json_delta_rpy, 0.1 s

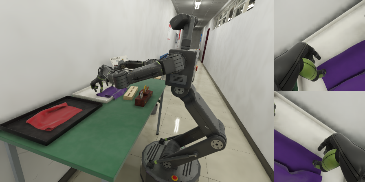R 647 5 824, -5 14 -99, 99 15 -2, 19, tips 15 23 124, 15 70 125, 7 44 74, -10 40 66, -21 39 60. L 628 194 823, -2 -15 -99, -100 -8 4, 19, tips 15 -23 124, 15 -71 125, 7 -43 74, -10 -40 66, -21 -39 59. Base. Camera -123 1083 1235, 39 -86 -33, -90 -43 6

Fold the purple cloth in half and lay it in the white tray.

{"right": {"position": {"x": 0.5, "y": -0.2, "z": -5.7}}, "left": {"position": {"x": 0.5, "y": -0.1, "z": -5.8}}}
